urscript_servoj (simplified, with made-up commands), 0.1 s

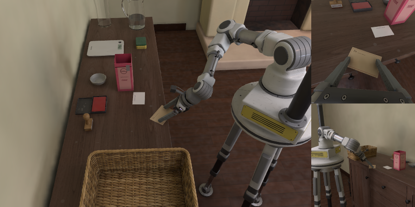R joints 31 102 57 132 16 -77 97, 399 226 815, 60 26 -76, 40 -92 0, 80. Torso joints 380. Camera -111 884 1686, 46 -55 -70, -76 -65 0
servoj([0.5369, 1.7855, 0.9987, 2.3118, 0.2749, -1.3394, 1.6862])
rq_move(1)
set_torso([0.380])

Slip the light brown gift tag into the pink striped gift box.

servoj([0.5895, 1.7669, 1.0078, 2.3488, 0.3022, -1.2893, 1.6887])
rq_move(128)
